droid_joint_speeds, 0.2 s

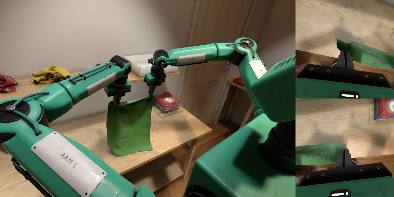R joints 126 25 -117 94 -72 72 -118, 645 -104 366, 27 -1 -96, -1 -100 1, 3. L joints 108 30 -93 95 92 -88 64, 645 107 359, 27 -1 -96, -1 -100 0, 4. Torso joints 635. Base. Camera 55 356 757, 69 -52 -51, -57 -82 7

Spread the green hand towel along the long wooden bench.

[0.20, 0.09, 0.14, 0.16, 0.21, 0.23, 0.03, 1.00, 0.19, 0.05, 0.06, 0.14, 0.30, -0.21, 0.09, 1.00, -0.001, 0.000, 0.000, 0.00]
